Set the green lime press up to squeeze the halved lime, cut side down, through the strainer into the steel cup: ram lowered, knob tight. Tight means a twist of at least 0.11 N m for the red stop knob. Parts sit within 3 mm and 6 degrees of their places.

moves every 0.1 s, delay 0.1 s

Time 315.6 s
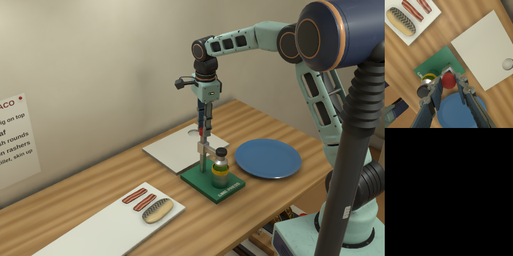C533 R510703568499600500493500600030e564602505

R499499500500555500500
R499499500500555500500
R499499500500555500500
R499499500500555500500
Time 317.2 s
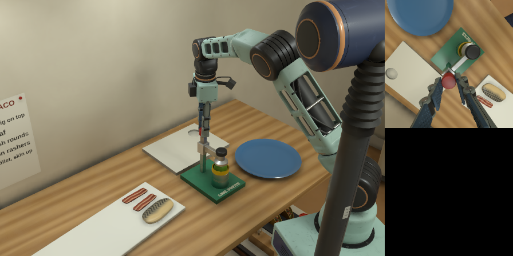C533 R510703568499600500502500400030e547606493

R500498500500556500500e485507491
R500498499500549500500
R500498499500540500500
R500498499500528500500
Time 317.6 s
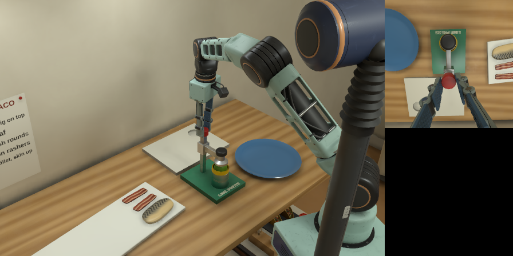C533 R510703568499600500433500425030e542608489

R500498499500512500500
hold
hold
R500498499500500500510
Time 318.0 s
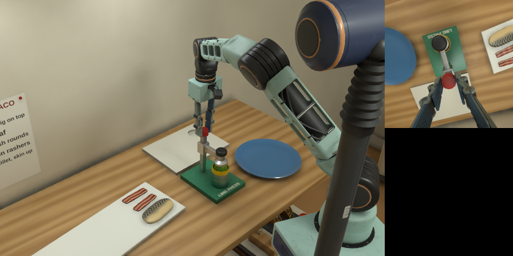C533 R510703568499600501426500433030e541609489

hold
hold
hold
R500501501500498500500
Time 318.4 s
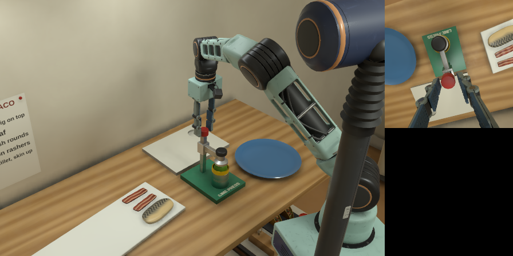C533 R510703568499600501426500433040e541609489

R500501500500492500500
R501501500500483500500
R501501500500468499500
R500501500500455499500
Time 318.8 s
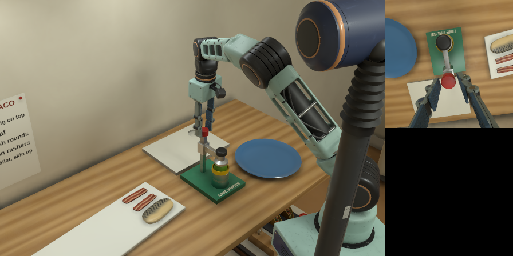C533 R510703568500600501455500411040e543608490

R500500500500449500500
R500500500500448500500
R500500500500447500500
R500500500499447500500
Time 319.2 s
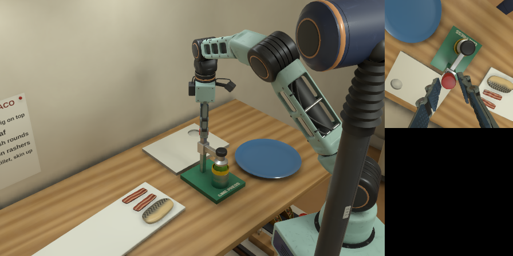C533 R510703568499600501522501402040e548605493

R501500500499448500500
R500499500500448500500
R500499500500448501500e508497505
R500500500500449500500
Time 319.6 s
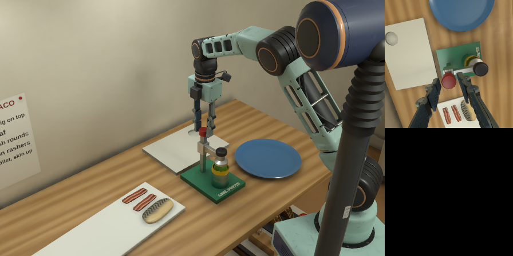C533 R510703568499600500584501446040e553604496

R500501500500448500500
R500500500500448500500
R500500500500448500500
R500500500500448500500
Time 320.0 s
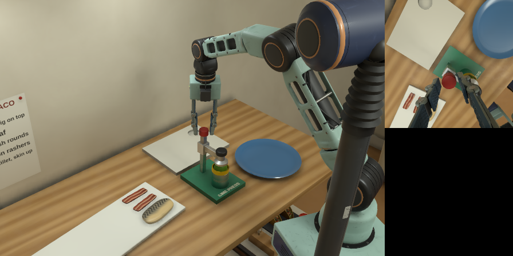C533 R510703568499600501595501531040e557602499

R500500500500448500500
R500500500500448500500
R500500500500448500500
R500500500500448500500
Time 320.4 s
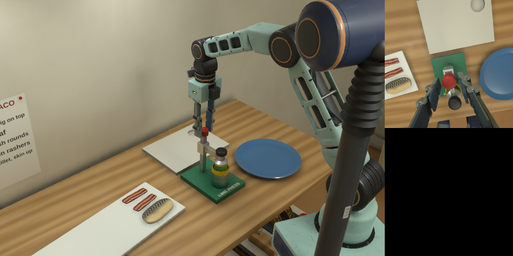C533 R510703568499600501545500589040e561602502

R500500500500448500500
R500500500500448500500
R500500500500447500500
R500500500500448500500
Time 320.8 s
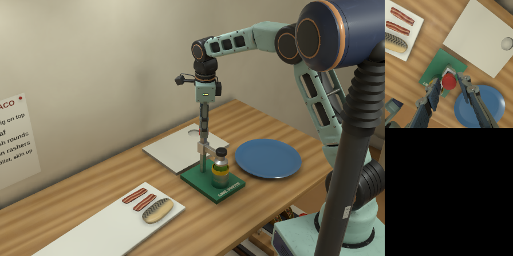C533 R510703568499600501468499595040e565602506

R500500500500447500500e506501506
R500500500500448500500
R500500500500449500500
R500500500500448500500
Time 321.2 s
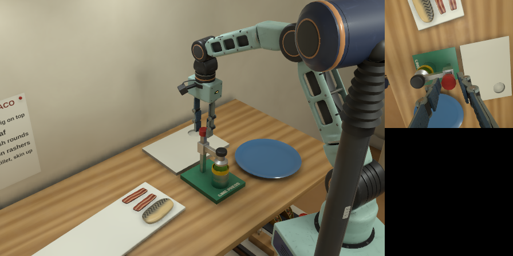C533 R510703568499600500415499553040e568602509

R500500501500448500500
R500500500500448500500
R500500500500448500500
R500500500500450500500
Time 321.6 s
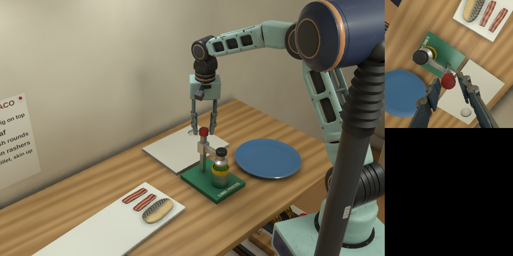C533 R510703568499600500403499477040e572603512

R500500500500457500500
R500500500500466500500
R500500500500481500500
hold
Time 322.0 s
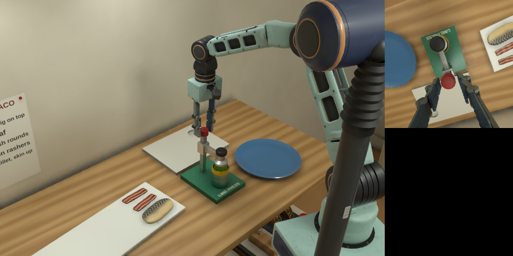C533 R510703568499600500426500433040e575604515

hold
R500500500500501500481
hold
R500500500500500500500
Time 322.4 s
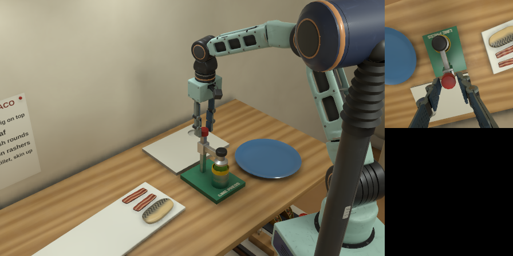C533 R510703568499600500426500433031e575604515

hold
hold
hold
R499500500500502500500
R500500499500513500500
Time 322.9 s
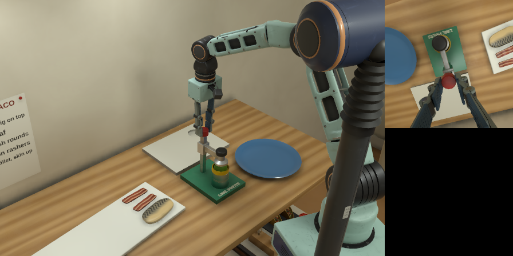C533 R510703568499600500426500433030e575604515

R500500499500527500500
R500500499500540500500
R499500499500548500500
R499500499500552500500e489497489
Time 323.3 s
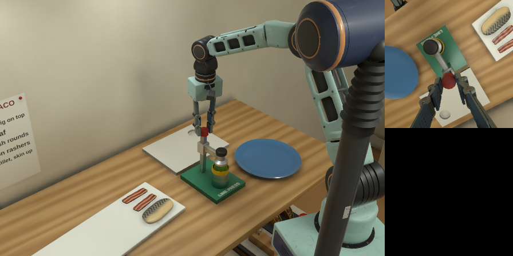C533 R510703568499600500403499474030e572603513

R499500499500551500500
R499500499500552500500
R499500499500552500500
R499500499500553500500
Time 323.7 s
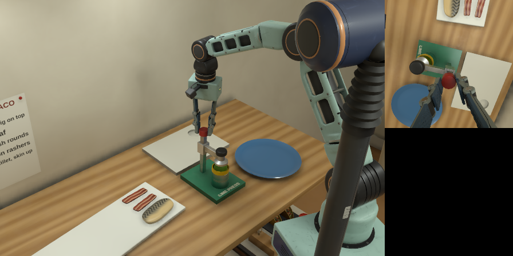C533 R510703568499600500413499550030e568602509

R499500499500552500500
R499500499500552500500
R499500499500552500500
R499500500500553500500
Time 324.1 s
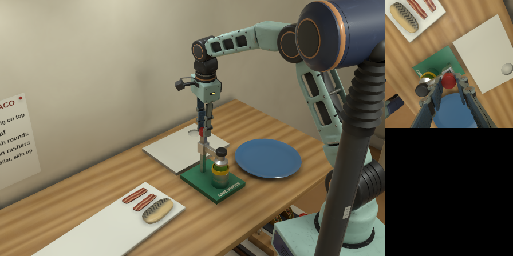C533 R510703568499600500475500597030e565602506

R499500500500552500500
R499500500500552500500
R499500500500553500500
R499499500500552500500e488501491
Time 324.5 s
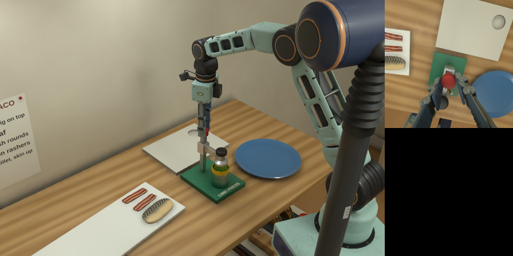C533 R510703568499600500559500580030e561602503

R499499500500552500500
R499499500500551500500
R499499500500552500500
R499499500500552500500
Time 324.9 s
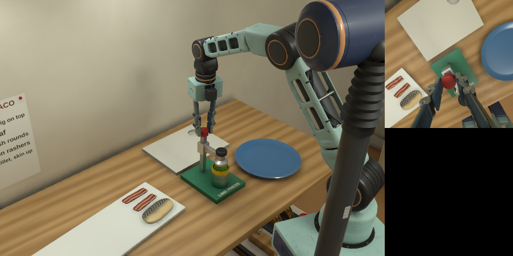C533 R510703568499600500597501525030e556603499

R499499500500554500500
R499499500500553500500
R500499500500552500500
R500499500500553500500
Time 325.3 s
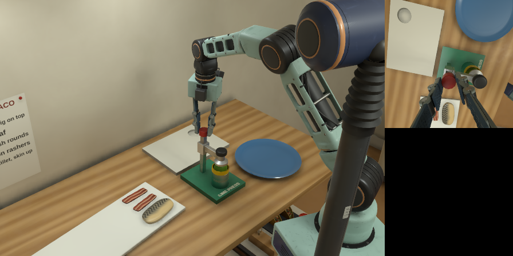C533 R510703568499600500580501440030e552604496

R500499500500552500500
R500499500500552500500
R500499500500553500500e487506491
R500499500500552500500
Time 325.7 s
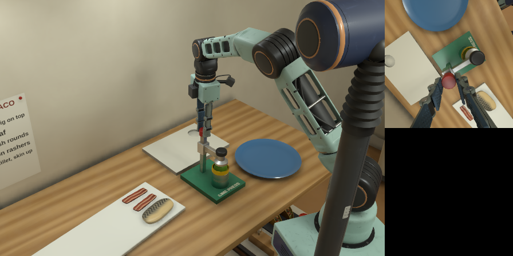C533 R510703568499600500523500403030e548606493

R500499500500552500500
R500499500500552500500
R500499499500550500500
R500499499500540500500
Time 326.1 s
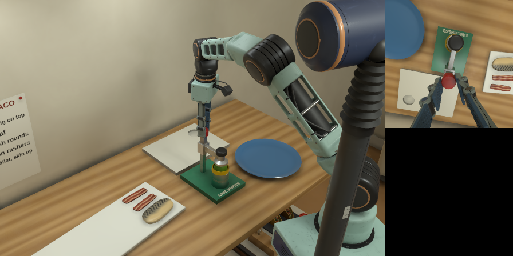C533 R510703568499600500448500415030e543608490

R500498499500526500500
R500498499500513500500
hold
hold
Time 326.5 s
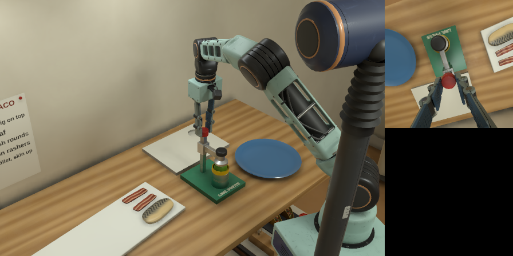C533 R510703568499600501423500436030e541609489

R500499499500501500521
hold
hold
hold
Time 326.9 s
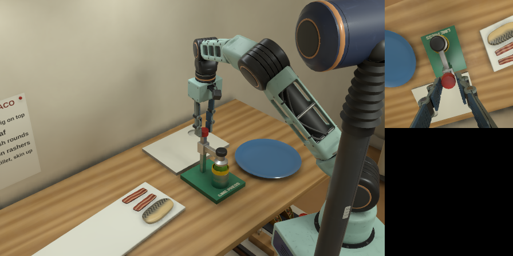C533 R510703568499600501423499437050e541609489

hold
R501500500
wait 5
R500501500
hold
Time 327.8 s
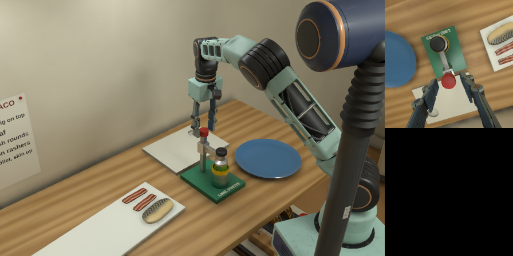C533 R510703568499600501423500437052e541609489

hold
hold
R500492500500500500528
R500483499
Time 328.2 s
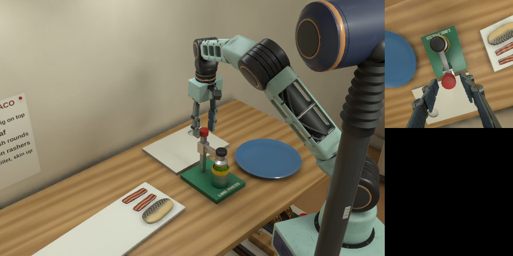C533 R510701568499600501423500437056e542609488

R504473494500498500500
R510468488500495500500
R518468479500492500500
R524474471500489500500
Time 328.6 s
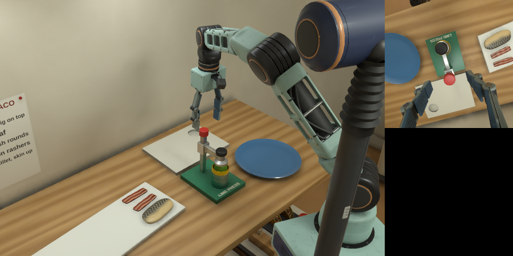C533 R514689563499600501427500432080e549601483

R526481468500488500500
R526486470499488499500
R519491478499491499500
R512495486499494499500e515492490
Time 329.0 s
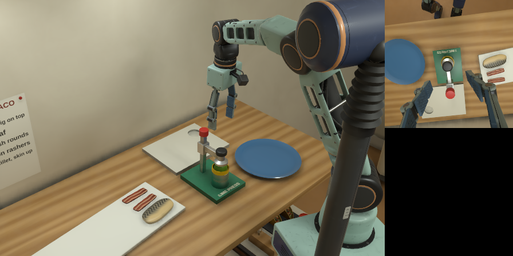C533 R525683550498600501439500420080e564591474

R506498493
hold
R500500500
hold
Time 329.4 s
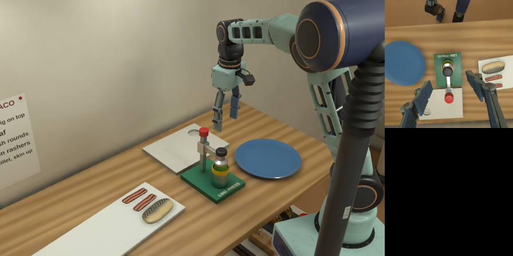C533 R526682549499600501441500419080e565590472

hold
hold
hold
hold
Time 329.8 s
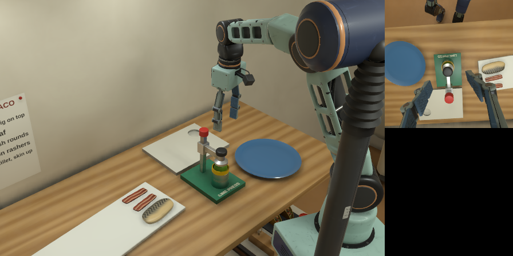C533 R526682549499600500441500419080e565590472

hold
hold
hold
hold
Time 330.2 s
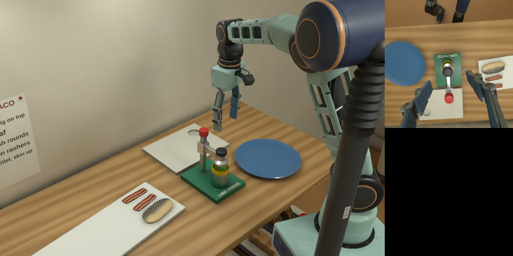C533 R526682549499600500441500419080e565590472

done
